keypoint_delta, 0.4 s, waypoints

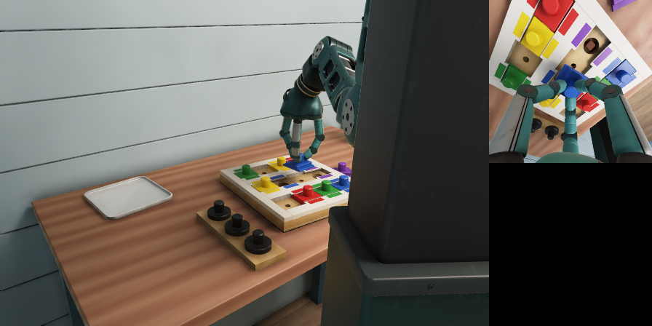R 130 311 829, -1 100 0, 65 0 -76, 16, tips 0 -16 152, 14 8 152, -14 8 151. Base. Camera 411, 0 37 93, 100 0 0

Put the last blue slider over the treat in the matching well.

R510527512514501491491501510t500515493i482489489m518490489 B500500500
